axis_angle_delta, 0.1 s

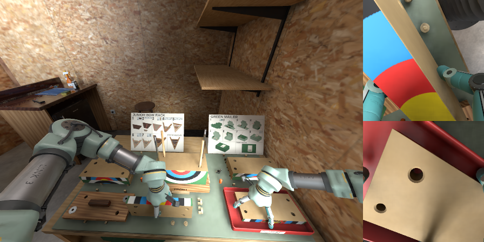R 417 -340 37, 0 -1 -100, 1 -100 1, 142, tips 0 -87 144, 73 43 145, -75 43 144. L 378 109 104, 0 0 -100, -100 0 0, 21, tips 0 29 147, 7 -11 141, -7 -11 141. Base. Camera 117 2 715, 85 3 -53, 4 -100 0

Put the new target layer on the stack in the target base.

right position: 0.1 0.4 3.3; rotation: 0.14 0.13 -0.98 0.5; thumb: 0.0 -0.6 -0.4; index: 1.2 0.7 -0.8; middle: -0.5 0.3 -0.4
left position: -0.1 0.0 5.6; rotation: 0.04 0.04 1.00 1.5; gripper: 0.6; thumb: 0.0 -3.2 -1.6; index: -0.3 2.1 -0.8; middle: 0.2 2.1 -0.7
base: 0.0 0.0 0.0
